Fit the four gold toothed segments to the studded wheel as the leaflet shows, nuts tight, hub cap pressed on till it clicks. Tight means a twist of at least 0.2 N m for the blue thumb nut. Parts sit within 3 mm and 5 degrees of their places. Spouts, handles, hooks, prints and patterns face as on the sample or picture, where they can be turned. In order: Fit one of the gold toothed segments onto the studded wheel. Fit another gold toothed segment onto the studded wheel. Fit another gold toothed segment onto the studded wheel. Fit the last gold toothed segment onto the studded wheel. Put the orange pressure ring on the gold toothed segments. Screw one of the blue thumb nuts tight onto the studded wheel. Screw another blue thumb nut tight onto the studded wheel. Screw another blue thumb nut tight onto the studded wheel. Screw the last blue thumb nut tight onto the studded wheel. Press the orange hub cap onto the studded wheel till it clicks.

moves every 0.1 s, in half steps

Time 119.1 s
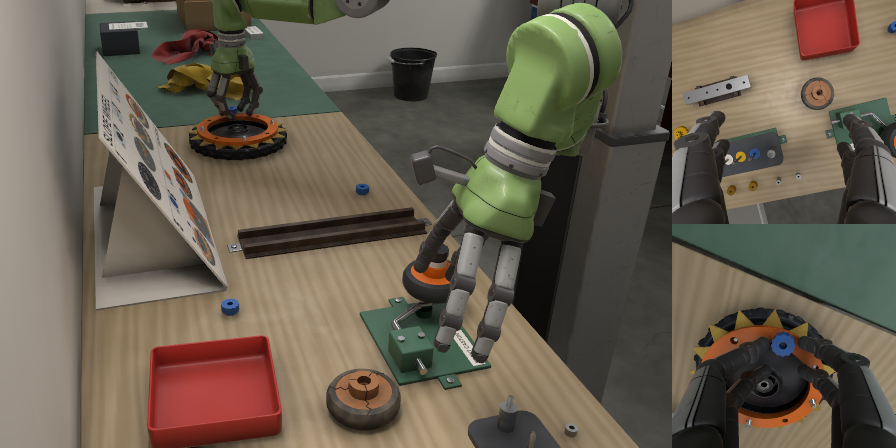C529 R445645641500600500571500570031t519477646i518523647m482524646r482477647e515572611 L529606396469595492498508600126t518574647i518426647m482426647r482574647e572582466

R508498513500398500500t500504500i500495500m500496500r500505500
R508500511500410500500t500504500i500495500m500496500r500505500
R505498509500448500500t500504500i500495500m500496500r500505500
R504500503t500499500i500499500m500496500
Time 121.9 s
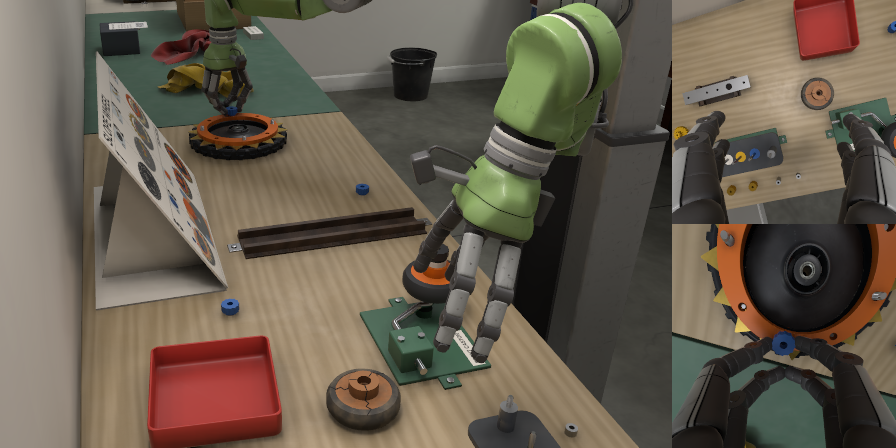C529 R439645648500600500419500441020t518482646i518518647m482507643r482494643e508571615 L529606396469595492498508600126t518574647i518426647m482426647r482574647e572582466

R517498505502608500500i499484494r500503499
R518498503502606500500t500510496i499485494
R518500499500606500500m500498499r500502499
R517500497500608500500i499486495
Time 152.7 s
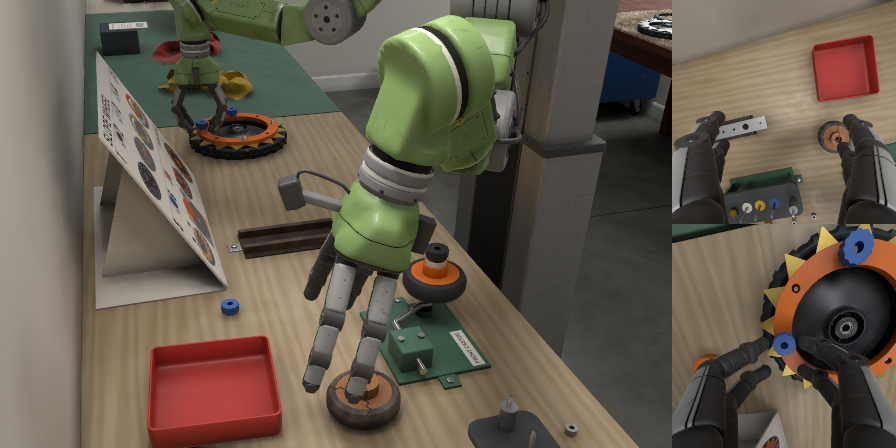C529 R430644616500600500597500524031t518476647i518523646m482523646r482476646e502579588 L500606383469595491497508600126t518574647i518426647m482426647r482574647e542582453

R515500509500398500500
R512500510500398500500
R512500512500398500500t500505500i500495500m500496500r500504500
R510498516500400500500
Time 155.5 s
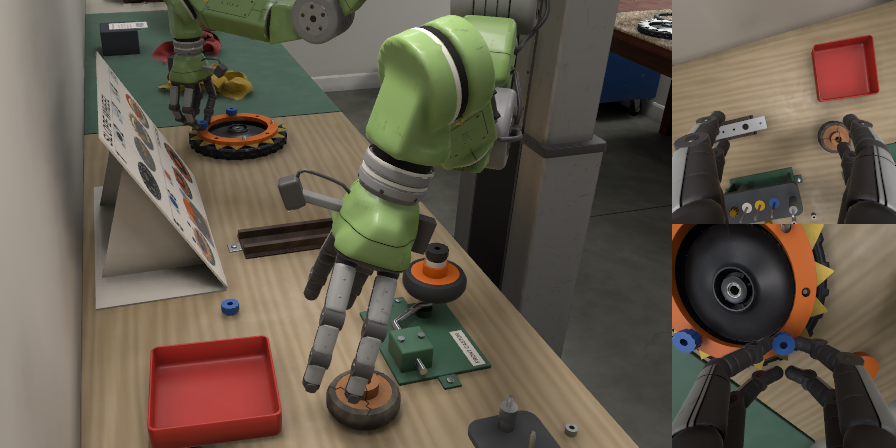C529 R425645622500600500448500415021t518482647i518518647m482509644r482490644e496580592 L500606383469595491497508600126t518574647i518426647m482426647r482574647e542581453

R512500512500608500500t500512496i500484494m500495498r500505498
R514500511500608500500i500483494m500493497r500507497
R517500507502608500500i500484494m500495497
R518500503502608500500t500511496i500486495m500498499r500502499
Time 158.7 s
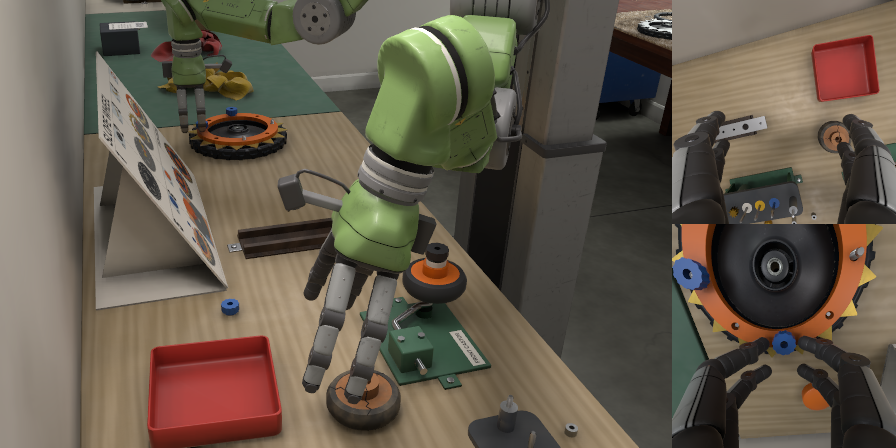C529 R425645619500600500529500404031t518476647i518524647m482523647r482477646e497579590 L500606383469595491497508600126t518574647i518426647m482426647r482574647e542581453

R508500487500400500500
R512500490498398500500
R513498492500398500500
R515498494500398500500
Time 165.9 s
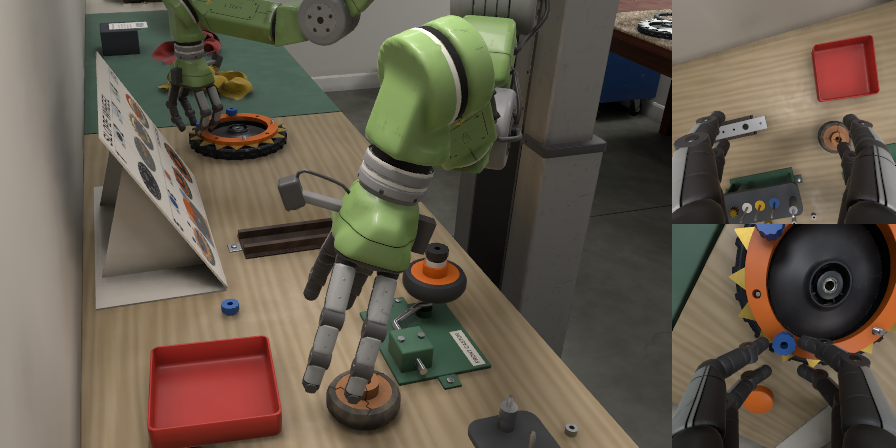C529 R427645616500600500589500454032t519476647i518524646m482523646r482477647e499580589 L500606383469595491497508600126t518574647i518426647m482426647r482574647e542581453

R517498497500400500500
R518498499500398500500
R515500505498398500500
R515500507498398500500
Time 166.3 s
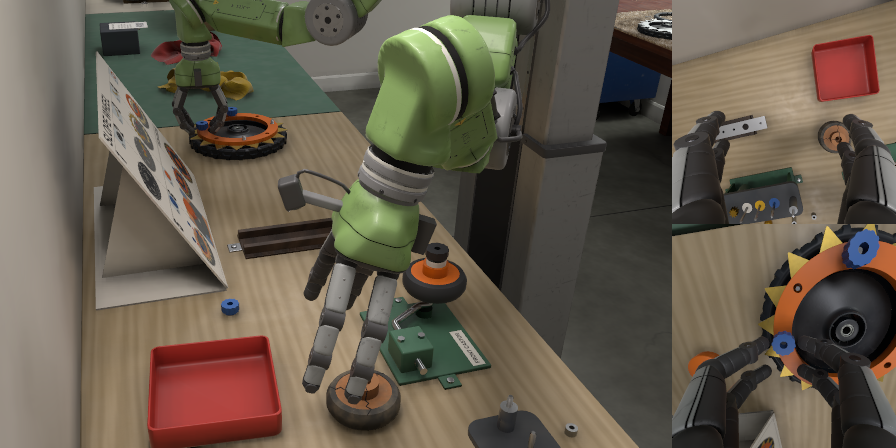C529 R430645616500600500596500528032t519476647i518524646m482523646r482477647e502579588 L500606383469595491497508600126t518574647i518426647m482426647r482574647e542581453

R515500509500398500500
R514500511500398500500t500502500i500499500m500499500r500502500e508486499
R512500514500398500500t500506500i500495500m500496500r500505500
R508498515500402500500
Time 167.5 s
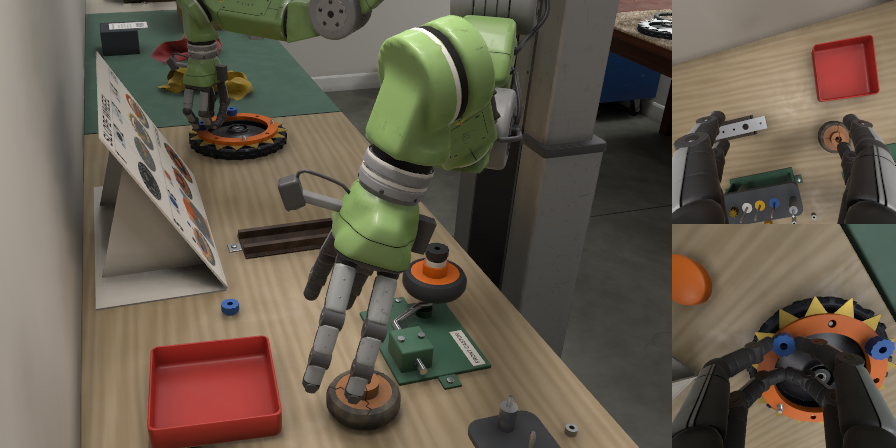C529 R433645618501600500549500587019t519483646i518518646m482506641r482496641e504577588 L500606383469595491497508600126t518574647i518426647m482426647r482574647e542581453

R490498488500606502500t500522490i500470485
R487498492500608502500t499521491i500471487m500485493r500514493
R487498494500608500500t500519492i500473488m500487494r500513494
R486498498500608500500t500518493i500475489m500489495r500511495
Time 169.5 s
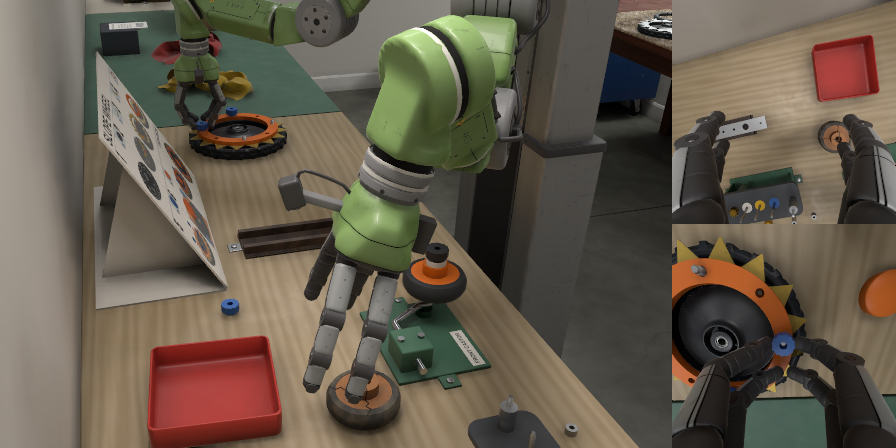C529 R428645624501600500404501473021t518482647i518518646m482510644r482492643e498581592 L500606383469595491497508600126t518574647i518426647m482426647r482574647e542581453

R518500501500608502500t500513495i500485494m500493497r500507497
R517500497500608500500t500518493i500477490m500485493r500514493
R515500494500606500500t500516494i500479491m500488494r500512494
R511498496500580500500t500506498i500491497m500498499r500502499
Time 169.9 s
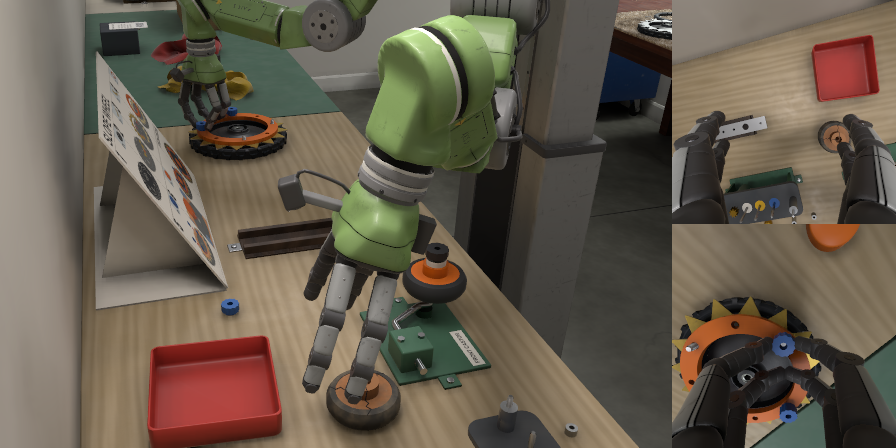C529 R431645624500600500419500559019t518482647i518518646m482507642r482495642e501583591 L500606383469595491497508600126t518574647i518426647m482426647r482574647e542581453

R507498497500548500500t500499500i500501500m500504502r500496502
R504500499500522500500t500498500i500502500m500505502r500495502
Rt500498499i500502500m500505501r500495501
Rt500498500i500502500m500505501r500495501
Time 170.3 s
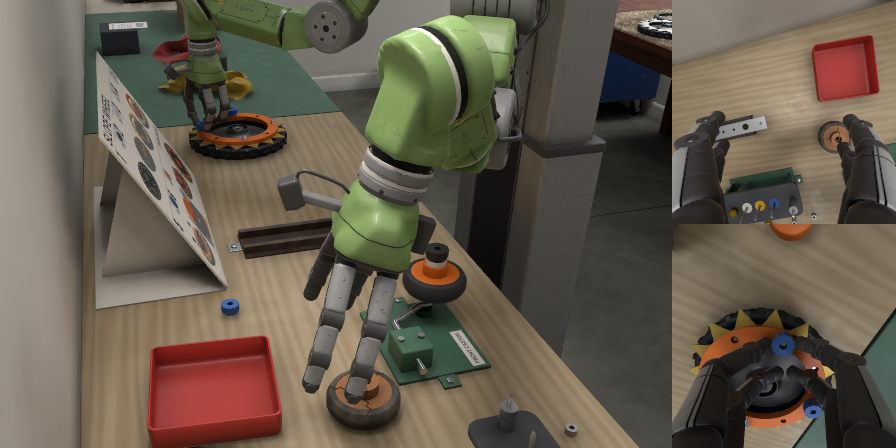C529 R432645623500600500434500576024t518480647i518520646m482510644r482492643e502584590 L500606383469595491497508600126t518574647i518426647m482426647r482574647e542581453

R502500502500500500500t500496500i500504500m500507501r500493501
Rt500497500m500509502r500490502
R502498500i500502500m500508502r500490502
R502498500500492500500m500506502
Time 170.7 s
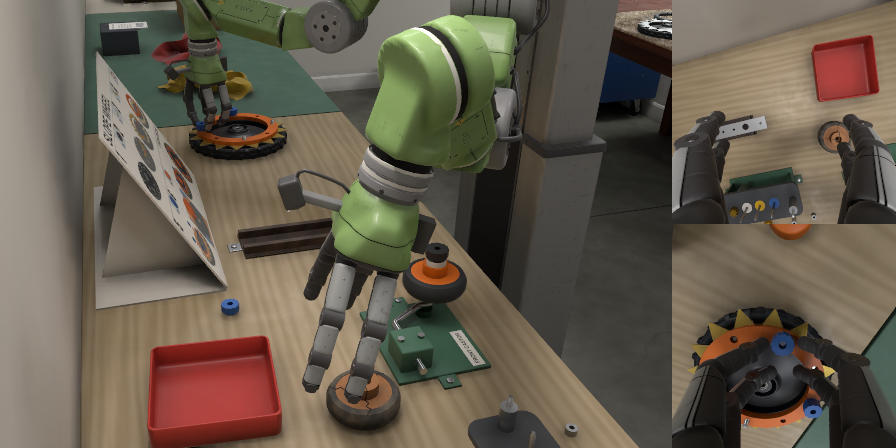C529 R432645623500600500435500576031t518476647i518523646m482519645r482482645e502584590 L500606383469595491497508600126t518574647i518426647m482426647r482574647e542581453

R497500504500458500500m500504501r500495501
R490500509500420500500r500497501
R487498508500402500500
R487498506500400500500
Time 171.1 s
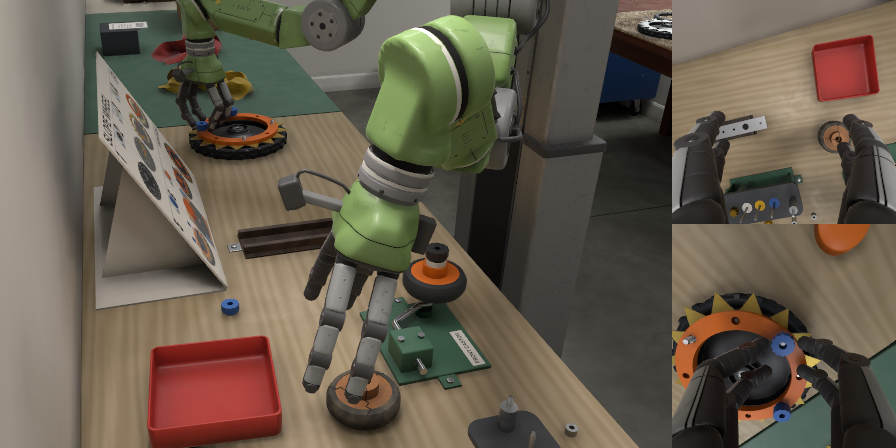C529 R430645624500600500406500535031t518476646i518523646m482523646r482477646e500583591 L500606383469595491497508600126t518574647i518426647m482426647r482574647e542581453

R487500504500398500500
R486498502500398500500
R487498496498398500500
R489500494498400500500
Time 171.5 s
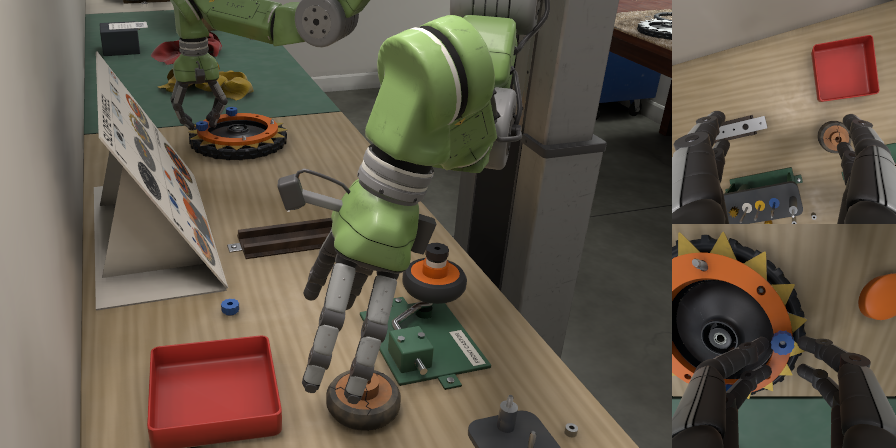C529 R427645624500600500408500460031t518476646i518523646m482523646r482477646e497581592 L500606383469595491497508600126t518574647i518426647m482426647r482574647e542581453

R489500492500398500500
R492498488500398500500
R494498487500398500500
R496500487500400500500
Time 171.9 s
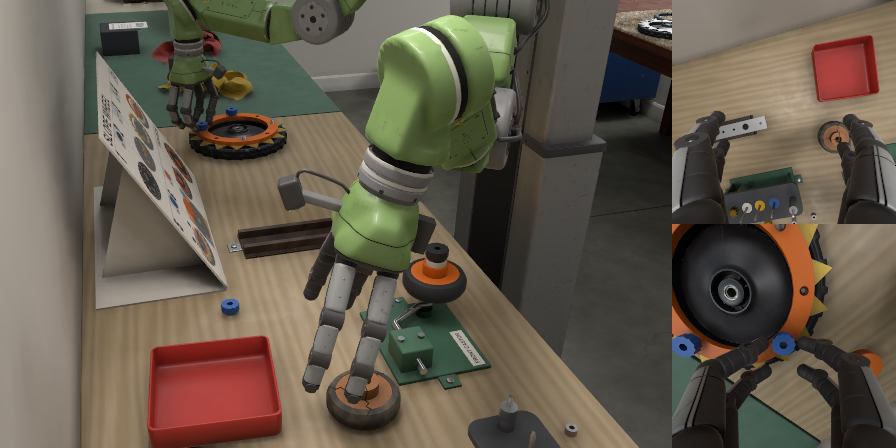C529 R425645622500600500461501408031t518476646i518523646m482523646r482477646e496580592 L500606383469595491497508600126t518574647i518426647m482426647r482574647e542581453

R498500486500400500500
R503498484500398500500
R506498487500398500500
R508500487498398500500
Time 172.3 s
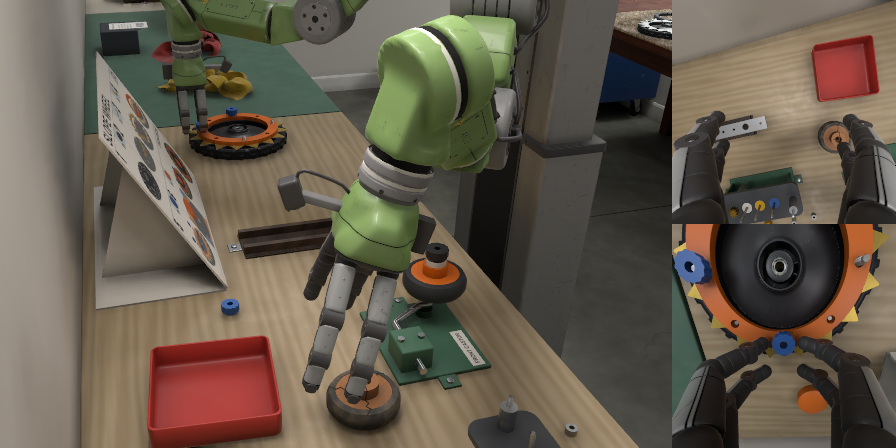C529 R425645619500600501535501406031t518476646i518523646m482523646r482477646e497579590 L500606383469595491497508600126t518574647i518426647m482426647r482574647e542581453

R510500488498398500500
R512498490500398500500
R513498492500398500500
R515500494500400500500
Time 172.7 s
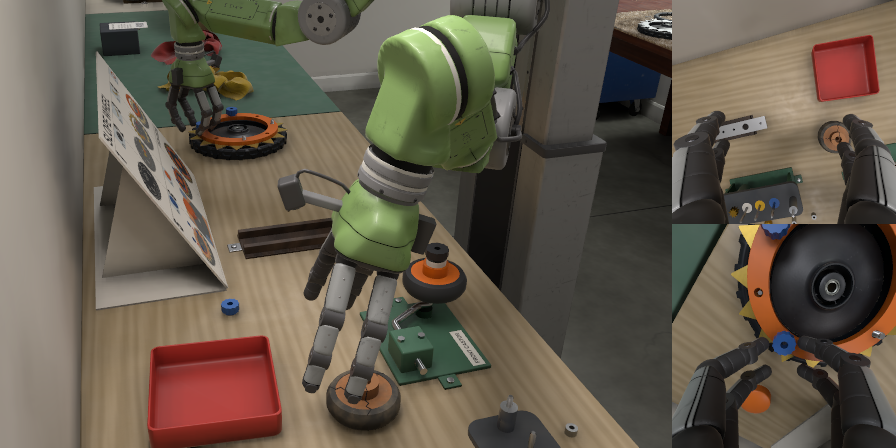C529 R427645616500600500590500457031t518476646i518523646m482523646r482477646e499579589 L500606383469595491497508600126t518574647i518426647m482426647r482574647e542581453

R516500499500400500500
R518500501500398500500
R517500505500398500500
R517498507498398500500
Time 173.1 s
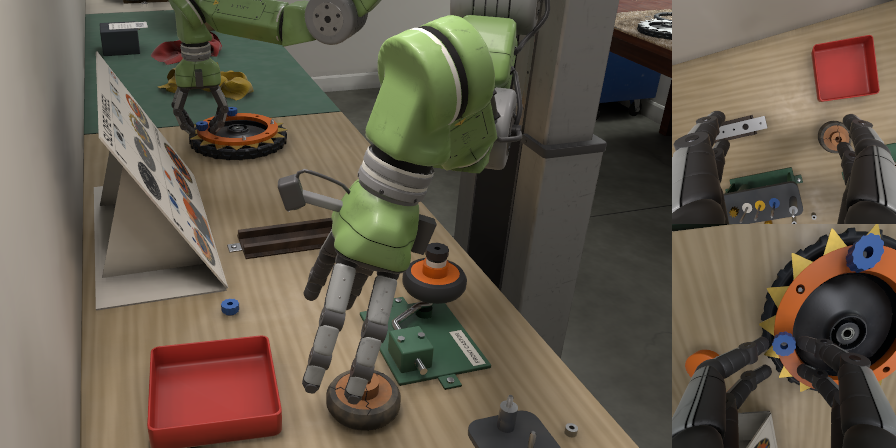C529 R430645616500600501595500531031t518476646i518523646m482523646r482477646e502579588 L500606383469595491497508600126t518574647i518426647m482426647r482574647e542581453

R515498509498398500500
R512500510500400500500t500503500i500498500m500498500r500502500
R510500514500398500500t500505500i500496500m500495500r500504500
R510500514500406500500
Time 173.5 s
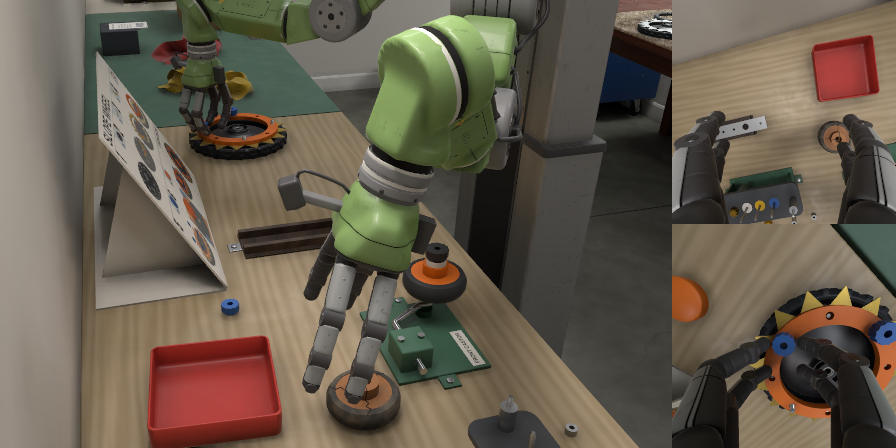C529 R433645618500600500547500588027t518479646i518522646m482522646r482478646e504578588 L500606383469595491497508600126t518574647i518426647m482426647r482574647e542581453

R505500509500440500500t500505500i500496500m500495500r500504500
Rt501500500i500496500r500504500
R502498502t500505498i500493498m500493498r500507498
R502498502500500500500t500514494i500480492m500481492r500519492
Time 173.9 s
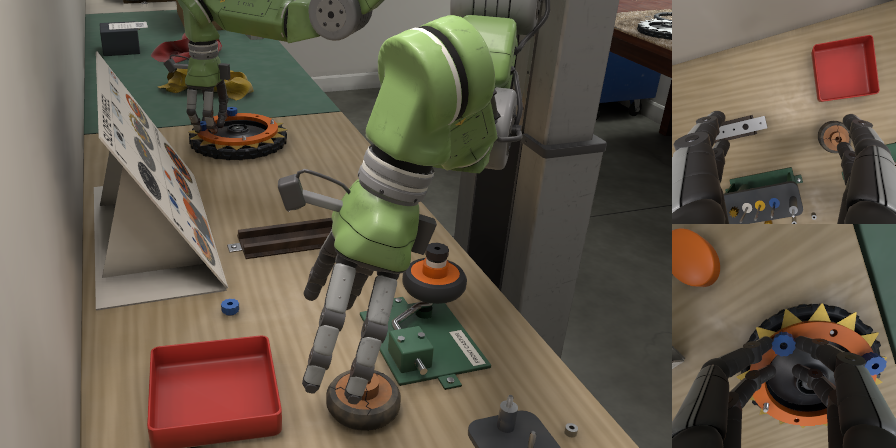C529 R433645619500600500522500597023t519481647i518519647m482516646r482483646e504577588 L500606383469595491497508600126t518574647i518426647m482426647r482574647e542581453

Rt500523489i500469484m500471484r500529484
R500500500500506500500t500524488i500467482m500473484r500526485
R499498494500540500500t500525488i500466482m500479488
R496498489500578502500i500467483m500480489r500520490
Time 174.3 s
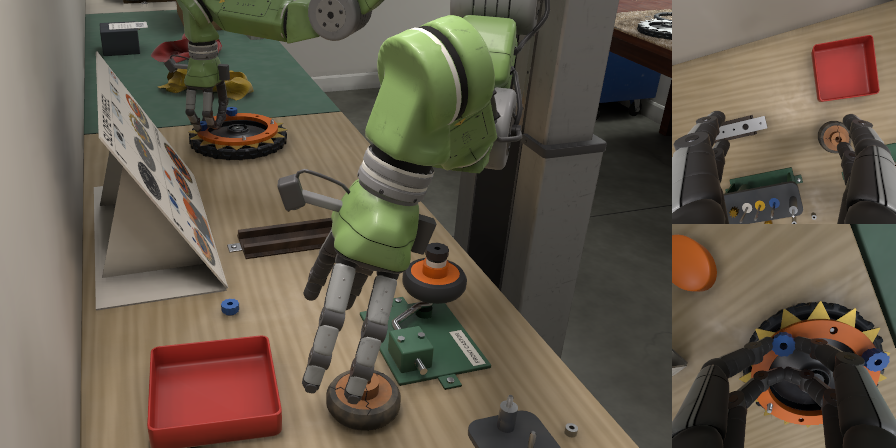C529 R433645619501600500527500596019t519483645i518517646m482505641r482494641e504577588 L500606383469595491497508600126t518574647i518426647m482426647r482574647e542581453

R494498489500596502500t500524489
R491498490500598500500r500520489
R489498492500598500500
R489498494500598500500t500523490i500468484m500481490r500519490
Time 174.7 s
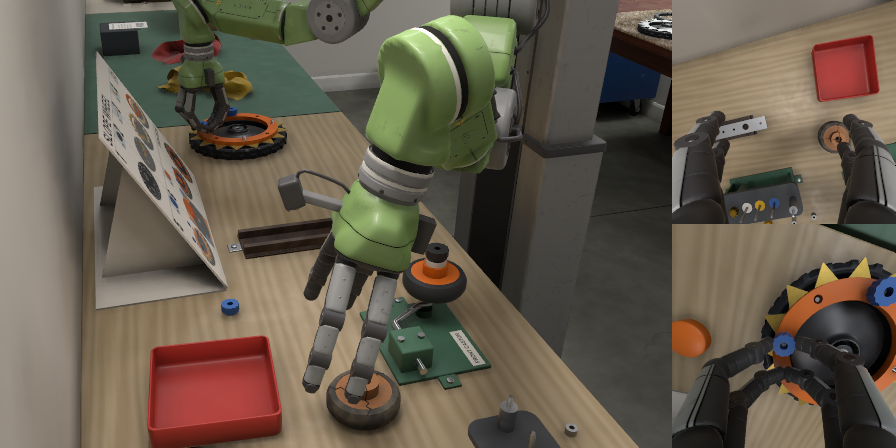C529 R431645616500600500588500548019t519483646i518518646m482505642r482495642e502579588 L500606383469595491497508600126t518574647i518426647m482426647r482574647e542581453

R488498498500598500500t500522490i500469484m500482490r500518490
R486498500500598500500t500521491i500470485m500483491r500516491
R488498502502596500500t500520492i500472487m500485492r500515492
R487498504502596500500t500518492i500473487m500486492r500513493
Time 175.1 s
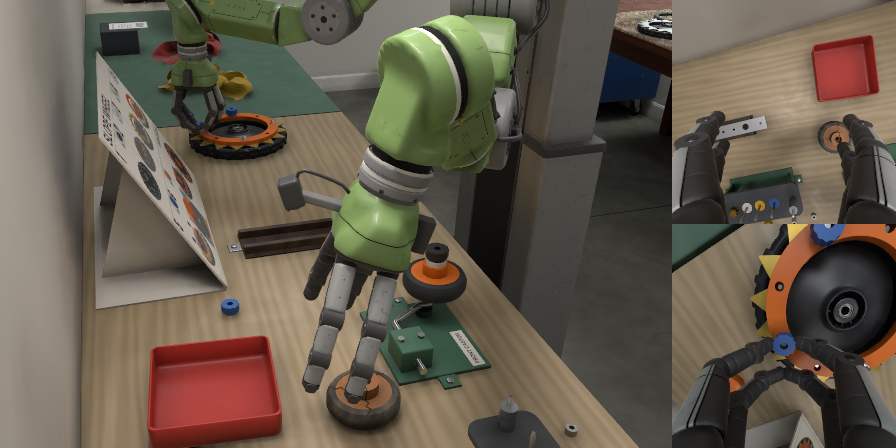C529 R428645616501600500597499477019t519483646i518518646m482505642r482494642e500579589 L500606383469595491497508600126t518574647i518426647m482426647r482574647e542581453

R488498508500598502500t500518493i500474489m500487494r500512494
R490498511500600502500t500516494i500476490m500489495r500510495
R492498513500598500500i501477491m500490496r500509496
R494500513500598500500t500514494i501479491m500492496r500508496
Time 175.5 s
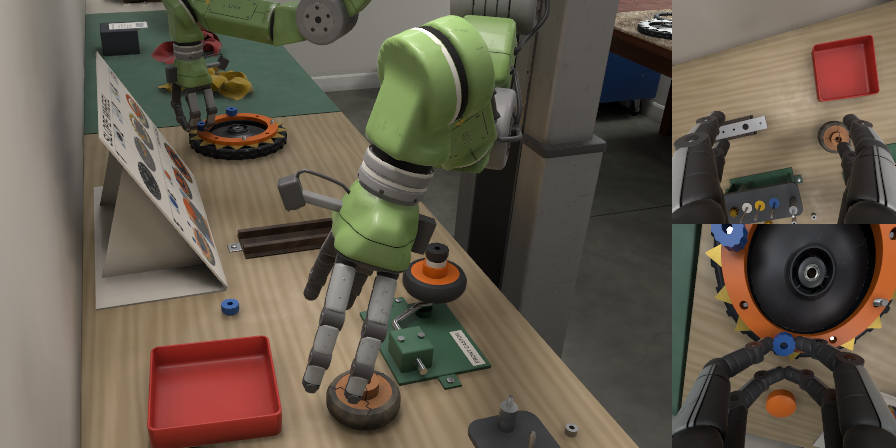C529 R425645618500600500557500418019t519483646i518518646m482505643r482494642e497580590 L500606383469595491497508600126t518574647i518426647m482426647r482574647e542581453

R496500513500598500500t500513495i501481493m500494497r500506498
R498498514500598500500t500511496i501483494m500496498r500504499
R502500514500596500500t500510496i501485494m500497498r500502499
R504500515500592500500t500507497i501489496m500498499r500502499
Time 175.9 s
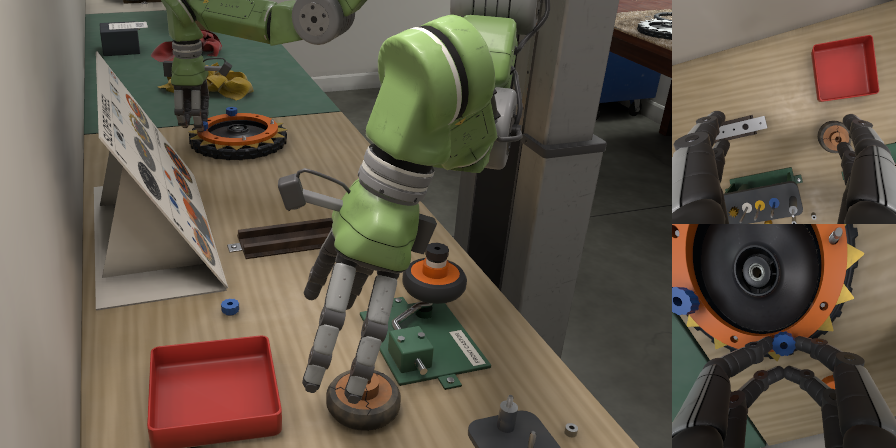C529 R425645621500600500487500401020t519483647i518518646m482506643r482493643e496580591 L500606383469595491497508600126t518574647i518426647m482426647r482574647e542581453

R502498511500568500500t500503499i500496499m500499500r500501500
R503498507500540500500t500499500i500501500m500500501r500500499
R501500504500518500500m500501500r500499500
R502500502t500499500i500502500m500501500r500498500
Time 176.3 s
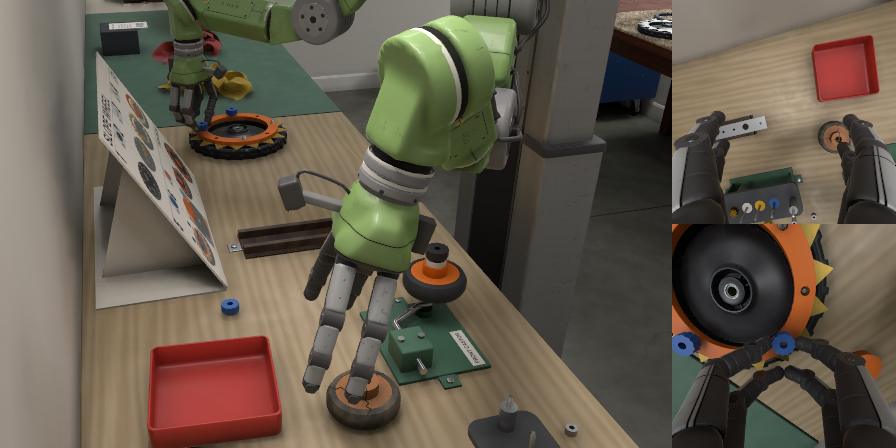C529 R425645622500600500454500411023t519481647i518520647m482507644r482493643e495580592 L500606383469595491497508600126t518574647i518426647m482426647r482574647e542581453

Rt500498500i500502500m500502499r500498500
Rt500495500i500505500m500508501r500492501
Rm500512502r500489502
Rt500498500i500502500m500512503r500488503
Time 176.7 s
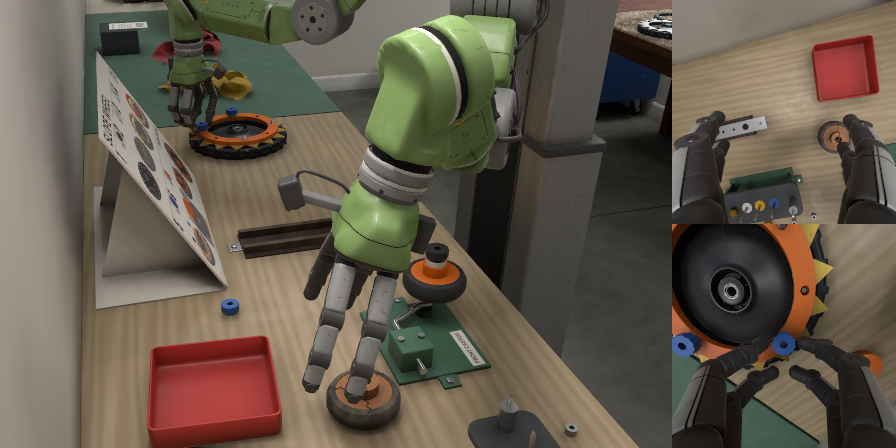C529 R425645622501600500453500412032t519476647i518524647m482515644r482484644e495580592 L500606383469595491497508600126t518574647i518426647m482426647r482574647e542581453

R502500500500496500500m500509503
R501500496500468500500i500499500m500506502r500495502
R498498489500436500500t500503500i500498500m500500501r500500501
R498498488500420500500t500506500i500495500m500495500r500504501
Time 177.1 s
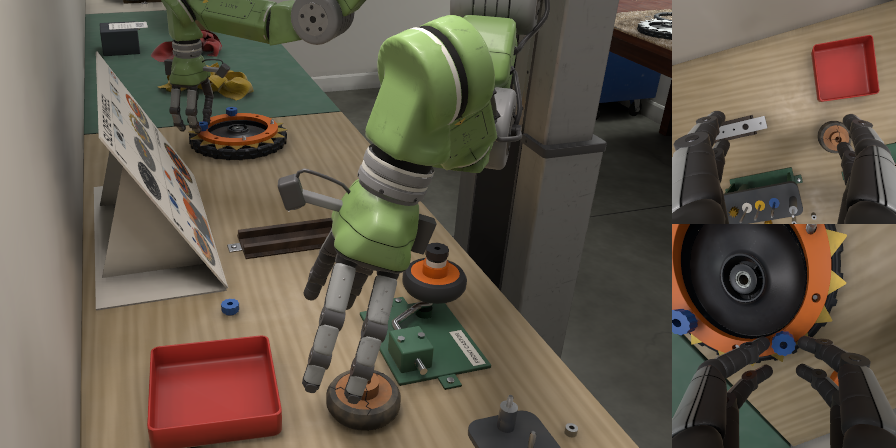C529 R424645621501600500483500401029t519478647i518523647m482521647r482478647e495580592 L500606383469595491497508600126t518574647i518426647m482426647r482574647e542581453

R500498488500420500500i500495500
R503500492500448500500t500505500i500495500r500505500
R502500498500480502500t500502500i500499500m500499500r500502500
Rt500510496i500488495m500488495r500513495
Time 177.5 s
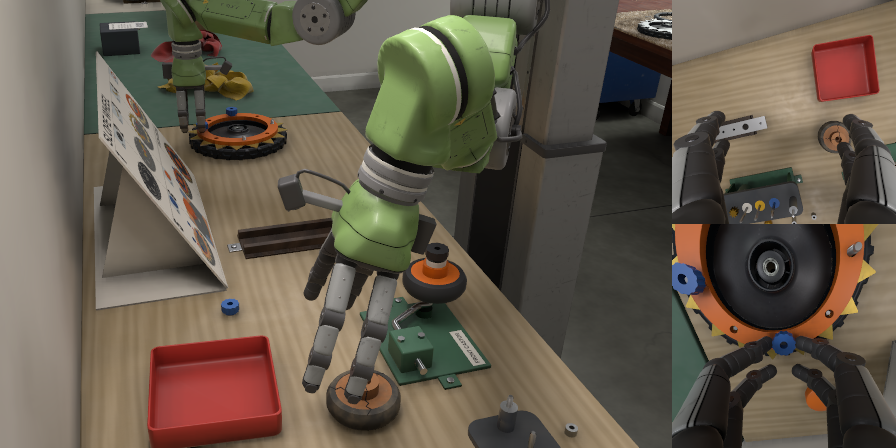C529 R424645619500600500515500401023t519481647i518520647m482517646r482483647e496580591 L500606383469595491497508600126t518574647i518426647m482426647r482574647e542581453

Rt500518492i500476489m500477489r500523489
R502500502500506500500t500519491i500474488m500476488r500524488
R501498506500538500500t500517492i500476490m500486493r500514493
R502498511500574500500t500520492i500473488m500485493r500515493
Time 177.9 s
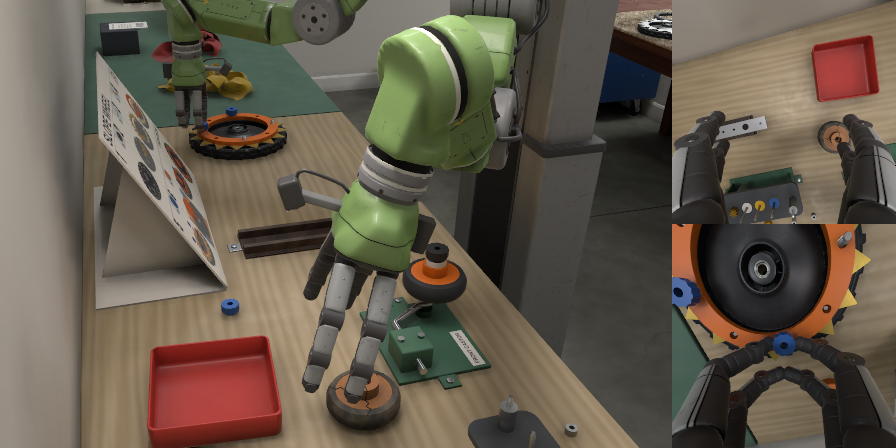C529 R424646620500600500496500400019t519483646i518518646m482505642r482494642e496580591 L500606383469595491497508600126t518574647i518426647m482426647r482574647e542581453

R504498515500592500500t500524488i500467483m500479488r500521488
R506498515500594500500t500525488i500466483m500478488
R508498512500586500500r500522487
R509500510500576500500
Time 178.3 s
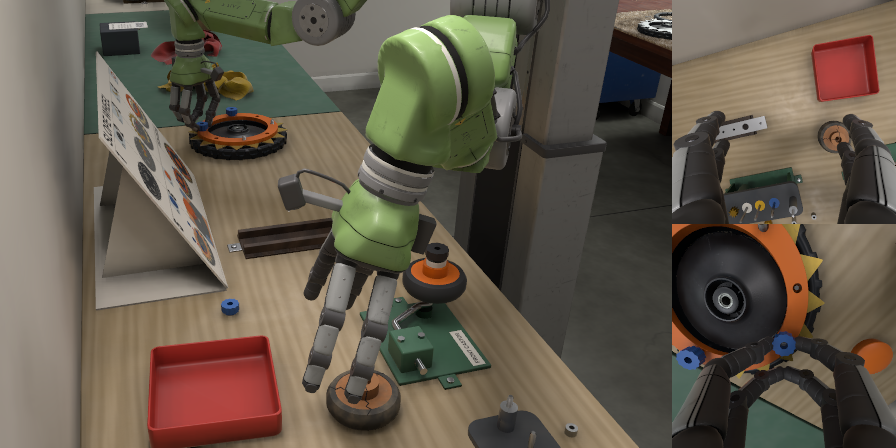C529 R426646623500600500435501424019t519483646i518518646m482505642r482495642e496580592 L500606383469595491497508600126t518574647i518426647m482426647r482574647e542581453

R509500508500570500500
R509500506500570502500
R509500506500570502500
R512500504500570500500
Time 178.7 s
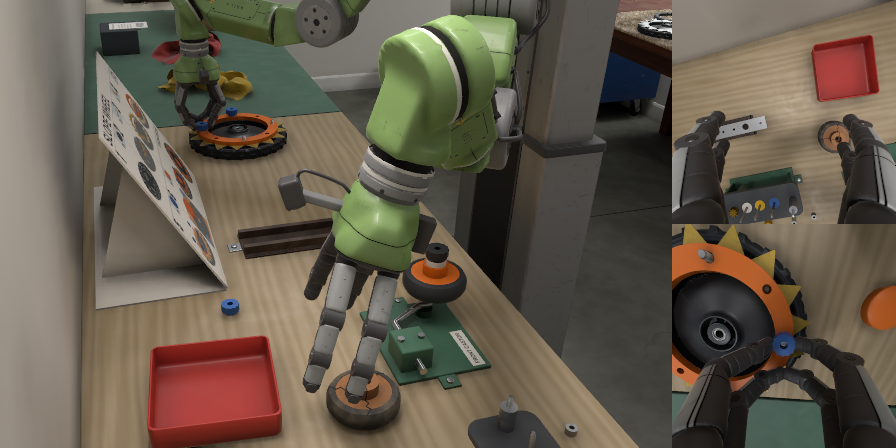C529 R428646624500600500406500467019t518483646i518518646m482505642r482495642e497581592 L500606383469595491497508600126t518574647i518426647m482426647r482574647e542581453

R512500504500570500500
R510500502500570500500
R510500500500570500500
R510500500500566500500
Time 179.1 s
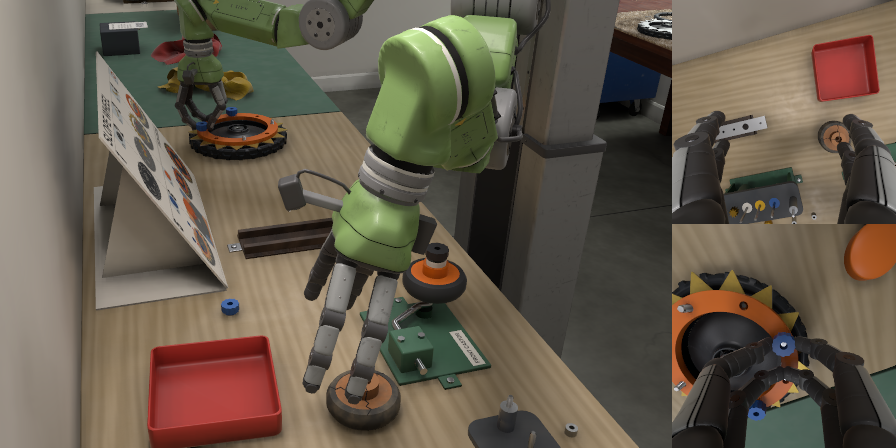C529 R430646624500600500402500518019t518483646i518518646m482505642r482495642e499582592 L500606383469595491497508600126t518574647i518426647m482426647r482574647e542581453

R508500501500544500500
R504500501500518500500
hold
hold
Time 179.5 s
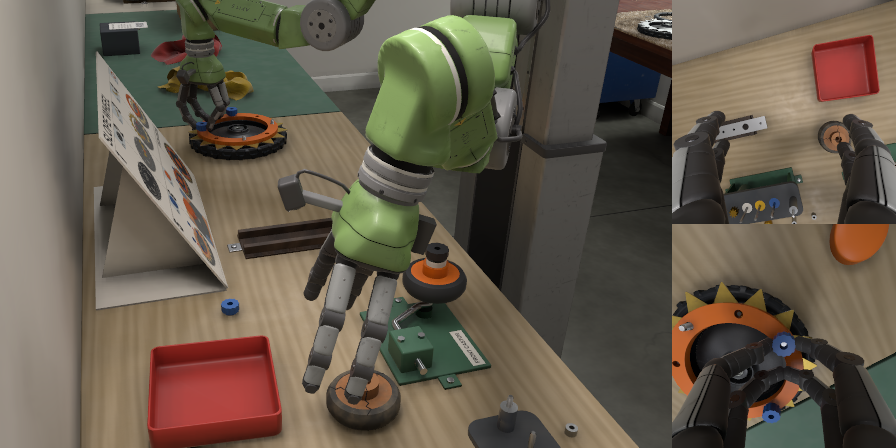C529 R430646624500600500405500530019t517483646i518518646m482505642r482495642e500583591 L500606383469595491497508600126t518574647i518426647m482426647r482574647e542581453

R500498502500490500500t501515494i500480492m500488493r500513493
R498496502500482500500t500501500i500498500m500499500r500501500
R498498502500486500500t500499500i500501500m500501500r500499500
Rt500499500i500501500m500501500r500499500
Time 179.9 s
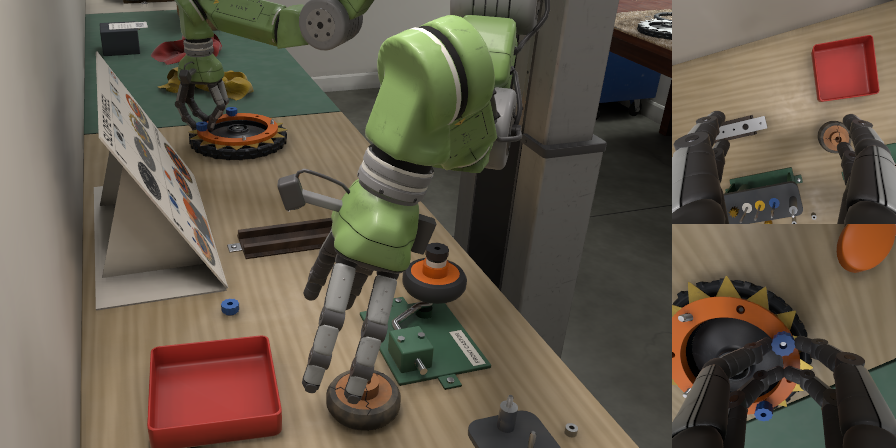C529 R430646624501600500402501520023t517481647i518519646m482506643r482493643e499582591 L500606383469595491497508600126t518574647i518426647m482426647r482574647e542581453

Rt500499499i500502499m500501499r500499499
R502496500t500498500i500502500m500502500r500498500
R502486500t501494500i500507500m500512502r500489502
R502472500t501494500m500514503r500486503
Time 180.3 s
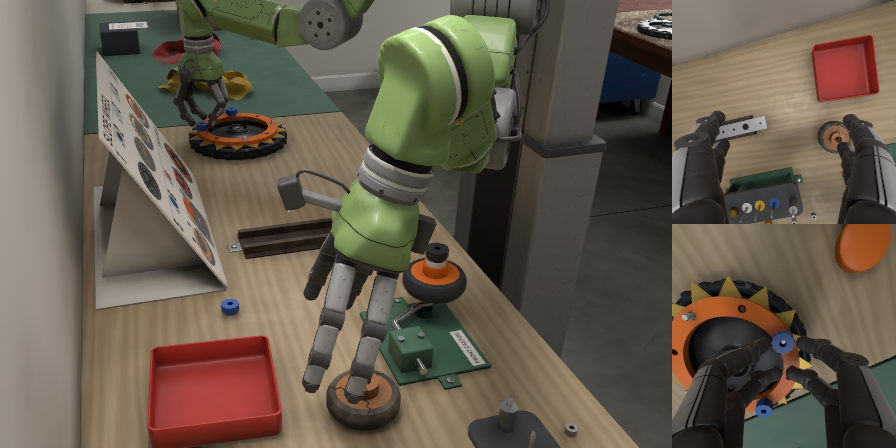C529 R430643624500600500402500521030t518477647i518523646m482512643r482488644e499582591 L500606383469595491497508600126t518574647i518426647m482426647r482574647e542581453

R503452496500498500500t501496500i500503500m500514503r500487503
R506442489500488500500t501500500m500509502r500491502
R515460456500456500500
R525486421500424500500t500501500m500503501r500497501
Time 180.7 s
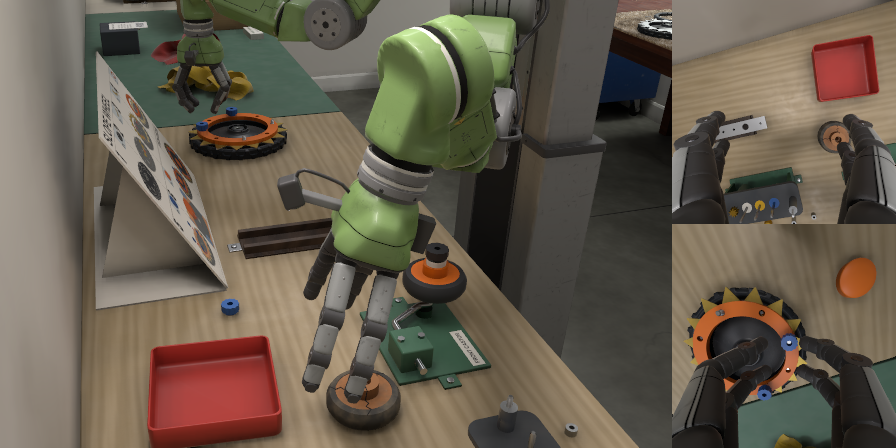C529 R432634618500600501400500498034t519475647i518525646m482523646r482477646e501582589 L500606383469595491497508600126t518574647i518426647m482426647r482574647e542581453

R533498402500406500500
R533502398498402498500
R531502398498402498500
R531502402498404500500
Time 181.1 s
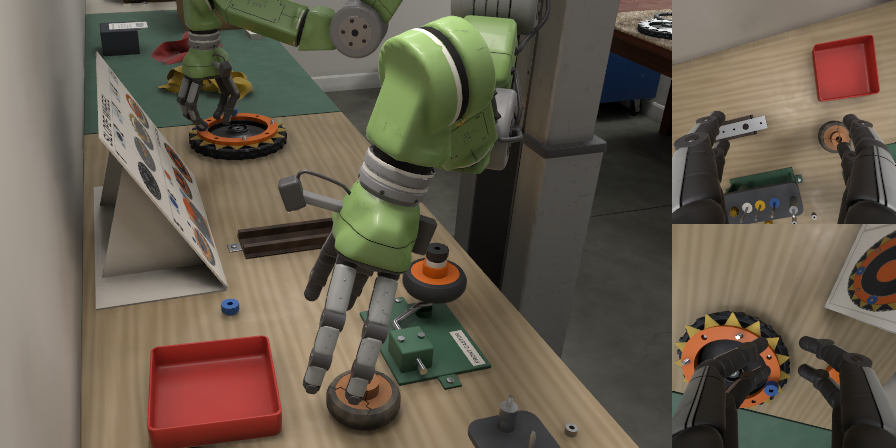C529 R439634595500600501427501432034t518475647i518525646m482524646r482476647e512583582 L500606383469595491497508600126t518574647i518426647m482426647r482574647e542581453

R533504402498404500500
R533504402498404500500
R531502400498402500500
R531502402498404498500
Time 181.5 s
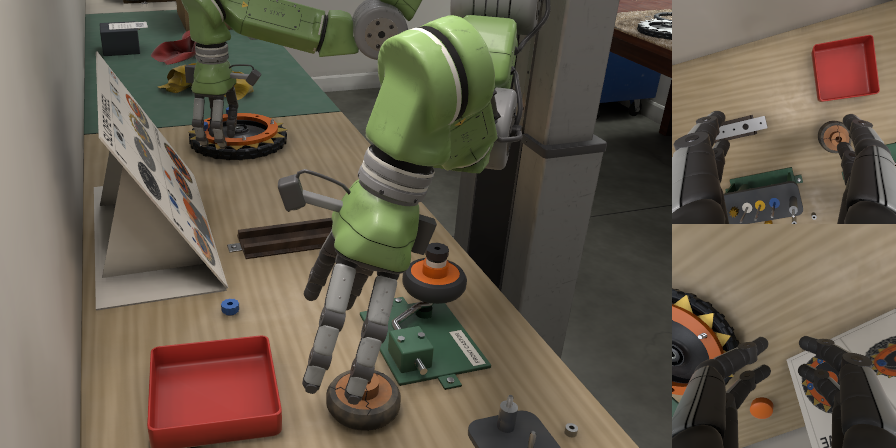C529 R445635574500600501491501400034t518475647i518525646m482524646r482476647e521583579 L500606383469595491497508600126t518574647i518426647m482426647r482574647e542581453

R531502402498404498500
R533504400498402500500
R531502402498402500500
R531502402498404500500
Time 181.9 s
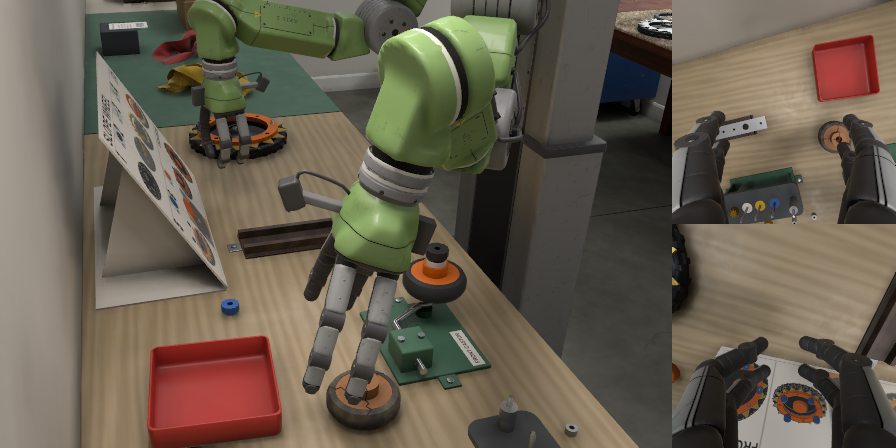C529 R452636552500600502560501420034t518475647i518525646m482524646r482476647e523582579 L500606383469595491497508600126t518574647i518426647m482426647r482574647e542581453

R531502400496404499500e491488492
R531502400496404497500
R529502401498402498500
R525500401498404500500
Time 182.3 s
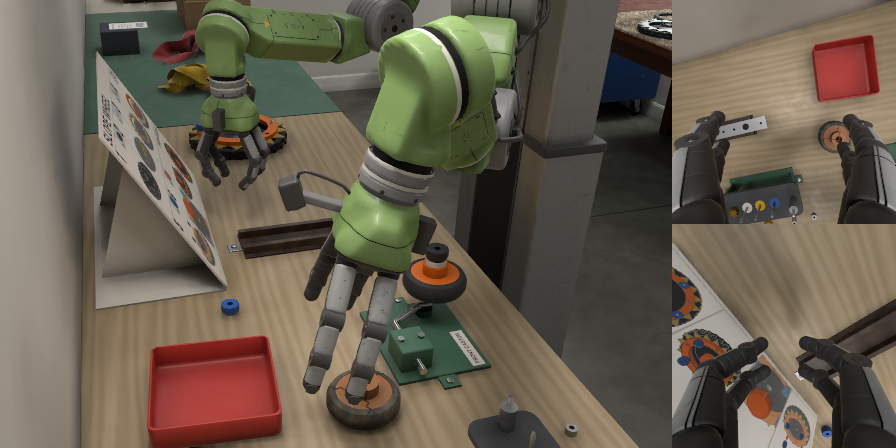C529 R458636530500600502598500481034t518475647i518525646m482524646r482476647e520580576 L500606383469595491497508600126t518574647i518426647m482426647r482574647e542581453

R521498398496404499500
R517498397496404499500
R515500397498402500500
R515500397498404500500
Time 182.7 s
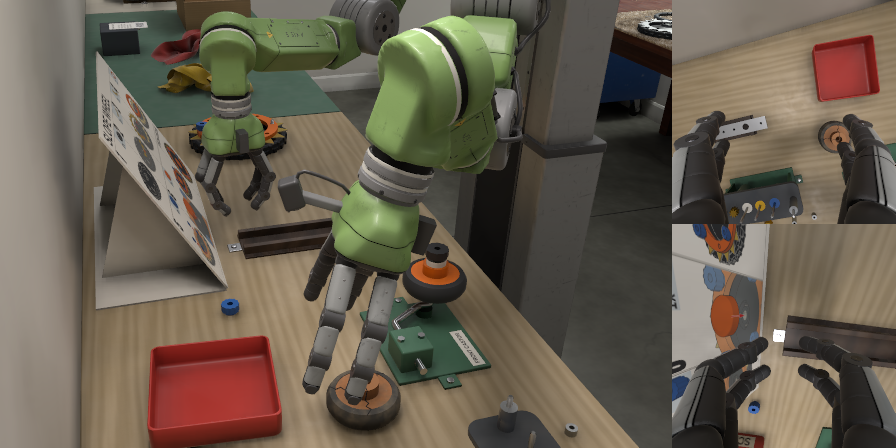C529 R462636507500600501586499551034t518475647i518525646m482524646r482476647e513578567 L500606383469595491497508600126t518574647i518426647m482426647r482574647e542581453

R517498397498404500500
R515498397498404500500
R515498397498404500500
R515498399496406499500
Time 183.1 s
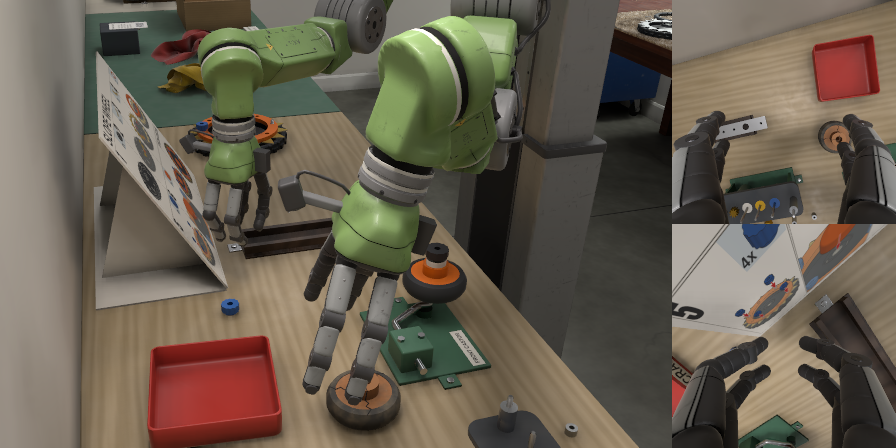C529 R466637485500600501530499595034t518475647i518525646m482524646r482476647e507574552 L500606383469595491497508600126t518574647i518426647m482426647r482574647e542582453

R514504403496418499500
R513514411498438500500
R512524429498466500500
R509530449
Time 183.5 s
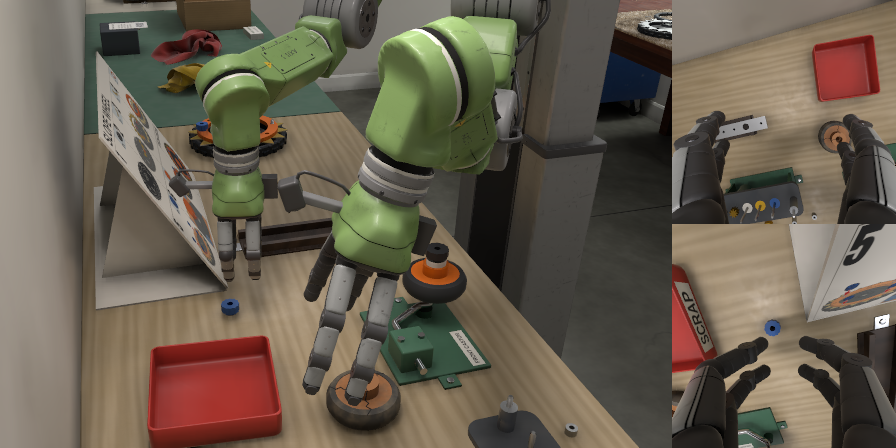C529 R469641467500600501492499600034t518475647i518525646m482524646r482476647e503568536 L500606383469595491497508600126t518574647i518426647m482426647r482574647e542582453

R503528472
R500522490
R500512500
hold
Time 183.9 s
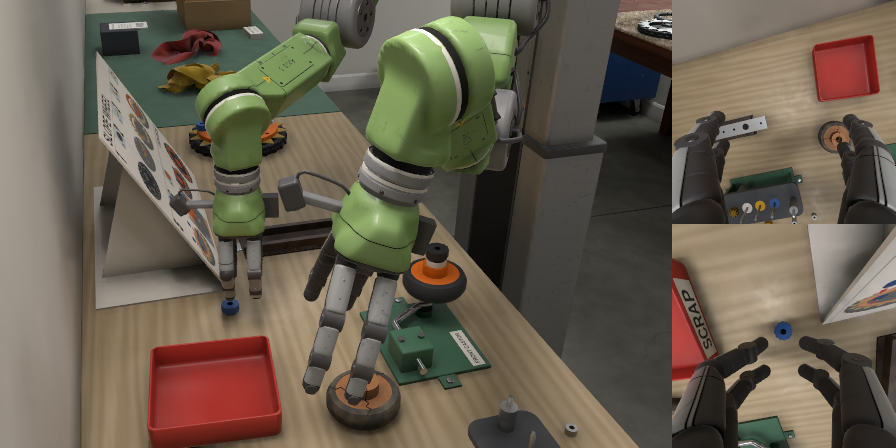C529 R469645464500600501493499600034t518475647i518525646m482524646r482476647e502566532 L500606383469595491497508600126t518574647i518426647m482426647r482574647e542582453

hold
hold
hold
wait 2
R499498504
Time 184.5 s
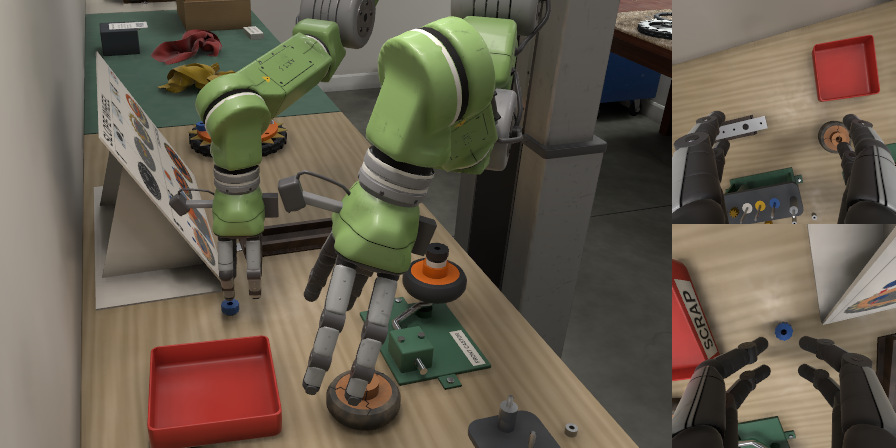C529 R469645464500600500493500600034t518475647i518525646m482524646r482476647e502567532 L500606383469595491497508600126t518574647i518426647m482426647r482574647e542582453

hold
hold
hold
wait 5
R500504502500504500500
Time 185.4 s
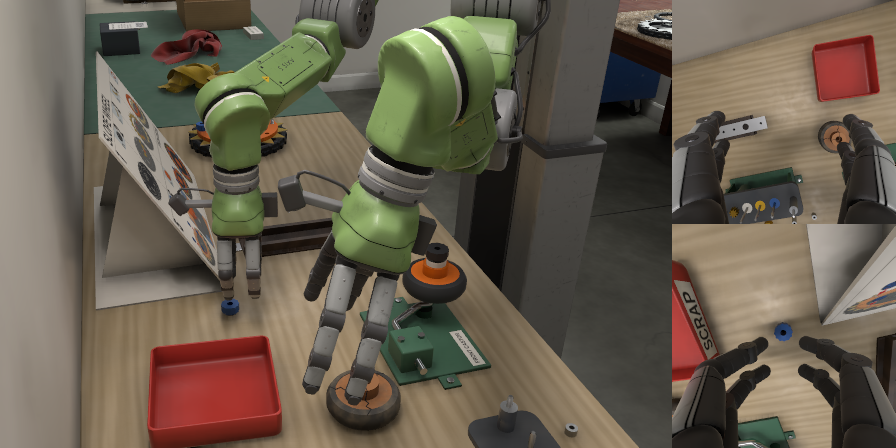C529 R469645464500600500493500600034t518475647i518525646m482524646r482476647e502567532 L500606383469595491497508600126t518574647i518426647m482426647r482574647e542582453

R500510500500510500500
R500516500500518500500
R498518498500522500500
R500526500500518500500
